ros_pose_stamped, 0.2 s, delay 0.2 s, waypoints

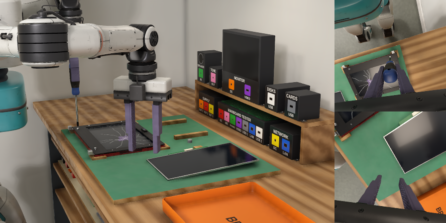R 394 -331 98, 0 0 -100, 82 -57 0, 50. L 291 116 196, 0 0 -100, 5 100 0, 31. Base. Camera 112 -1463 489, 28 93 -25, 96 -29 -2
right_pose: {position: {x: 0.3944, y: -0.3307, z: 0.0981}, orientation: {x: -0.885, y: -0.465, z: -0.002, w: 0.002}}
right_gripper: {position: 0.0503}
left_pose: {position: {x: 0.2910, y: 0.1157, z: 0.1962}, orientation: {x: 0.027, y: 1.000, z: 0.001, w: 0.002}}
left_gripper: {position: 0.0310}
base: {forward: 0.0000, left: 0.0000, turn_left: 0.000}

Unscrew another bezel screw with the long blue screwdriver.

right_pose: {position: {x: 0.3948, y: -0.3305, z: 0.0976}, orientation: {x: -0.885, y: -0.465, z: -0.002, w: 0.002}}
left_pose: {position: {x: 0.2907, y: 0.1168, z: 0.1858}, orientation: {x: -0.204, y: 0.979, z: 0.001, w: 0.000}}
left_gripper: {position: 0.0004}
base: {forward: 0.0002, left: 0.0000, turn_left: -0.001}
